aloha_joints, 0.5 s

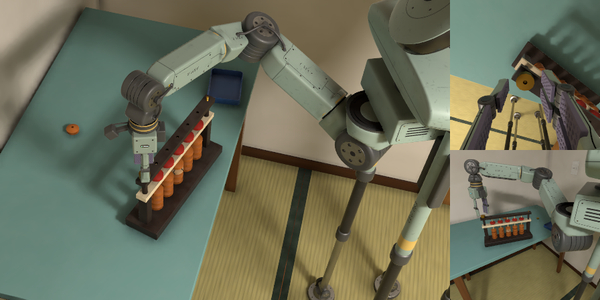R joints 52 114 -83 88 -66 97 44, 752 -33 988, 0 0 -100, -8 -100 0, 44. Torso joints 608. Base. Camera 886 1045 2300, -19 -63 -75, -98 21 7
[0.900, 1.987, -1.450, 1.540, -1.156, 1.692, 0.772, 0.37, 0.608, 0.000, 0.000, 0.000]

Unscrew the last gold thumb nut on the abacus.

[0.906, 1.966, -1.470, 1.569, -1.175, 1.663, 0.784, 0.37, 0.608, 0.000, 0.000, 0.000]
